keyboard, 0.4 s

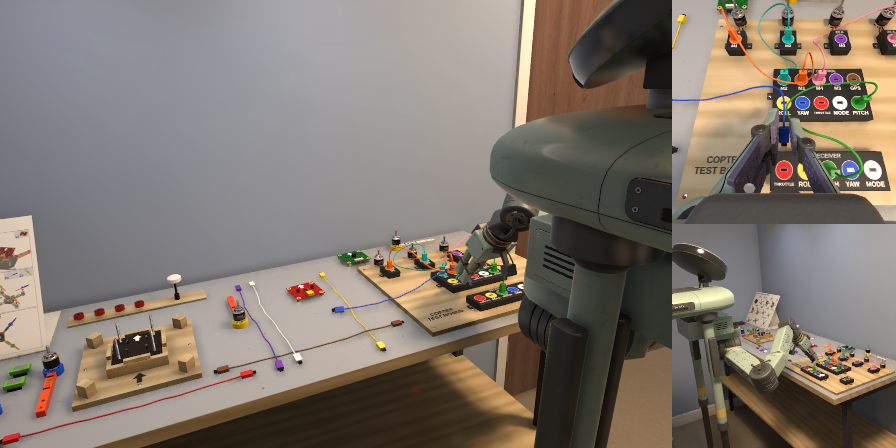R 291 461 999, -23 79 57, 93 0 37, 12. Base. Camera 539, -1 31 95, 100 5 0

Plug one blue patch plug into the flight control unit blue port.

> x2
